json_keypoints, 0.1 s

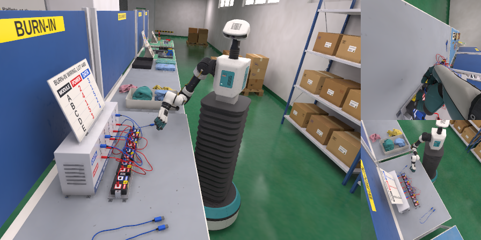R 385 -348 922, 35 -56 -75, 67 71 -22, 13, tips 17 27 107, 18 67 108, 6 43 74, -10 40 66, -21 39 60. Base. Camera 1471 335 1619, -81 -38 -44, -45 89 8
{"arm": {"points": [343.5, -280.8, 1012.2, 374.2, -359.9, 925.7, 396.4, -336.1, 918.3], "thumb": [17.2, 27.0, 106.6], "index": [17.6, 67.3, 107.8], "middle": [6.3, 43.5, 74.2], "ring": [-10.2, 39.9, 66.1], "little": [-21.4, 39.3, 59.6]}, "base": [0.0, 0.0, 0.000]}

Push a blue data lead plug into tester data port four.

{"arm": {"points": [346.7, -302.0, 1014.4, 347.9, -371.3, 915.1, 369.1, -347.4, 904.4], "thumb": [17.2, 26.8, 106.7], "index": [17.6, 67.4, 107.8], "middle": [6.3, 43.4, 74.8], "little": [-21.1, 39.4, 59.7]}, "base": [0.1, 0.1, 0.000]}
